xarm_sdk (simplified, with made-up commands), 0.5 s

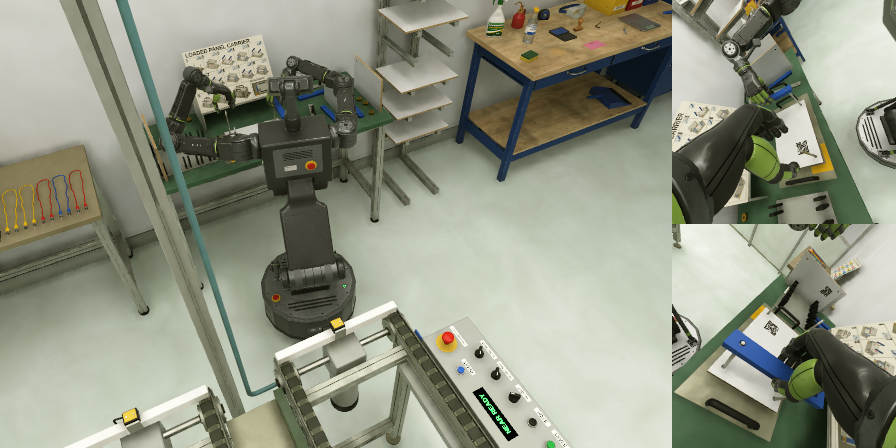R 526 26 1030, -1 5 -100, -30 95 5, 24, tips 15 27 124, 21 67 125, 4 66 125, -12 65 121, -27 63 109. L 344 272 1167, 0 0 -100, -42 91 0, 50, tips 15 -14 124, 21 -79 125, 4 -79 125, -12 -80 122, -28 -82 109. Base. Camera -1639 143 2442, 67 -12 -73, -20 -98 -1
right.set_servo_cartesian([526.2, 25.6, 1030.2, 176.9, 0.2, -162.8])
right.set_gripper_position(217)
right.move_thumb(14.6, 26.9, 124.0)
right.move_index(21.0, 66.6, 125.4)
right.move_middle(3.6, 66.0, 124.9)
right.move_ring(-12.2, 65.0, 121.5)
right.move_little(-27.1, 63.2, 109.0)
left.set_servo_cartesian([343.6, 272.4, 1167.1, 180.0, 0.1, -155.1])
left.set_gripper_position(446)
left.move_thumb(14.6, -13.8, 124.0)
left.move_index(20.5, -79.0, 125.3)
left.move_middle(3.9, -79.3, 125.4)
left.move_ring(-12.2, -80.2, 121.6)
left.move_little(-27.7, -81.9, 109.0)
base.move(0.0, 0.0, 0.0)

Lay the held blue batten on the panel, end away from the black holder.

right.set_servo_cartesian([526.2, 25.1, 1011.2, 176.9, 0.0, -162.9])
right.set_gripper_position(85)
right.move_thumb(16.5, 51.3, 116.2)
right.move_index(20.1, 53.2, 121.3)
right.move_middle(3.8, 59.9, 122.8)
right.move_ring(-11.4, 61.9, 120.6)
right.move_little(-27.0, 63.2, 109.0)
left.set_servo_cartesian([343.6, 272.8, 1167.0, 180.0, 0.0, -155.1])
left.set_gripper_position(441)
left.move_thumb(14.6, -13.9, 124.0)
left.move_middle(3.9, -78.6, 125.3)
left.move_ring(-12.2, -80.3, 121.6)
left.move_little(-27.7, -81.5, 108.8)
base.move(0.0, 0.1, 0.0)
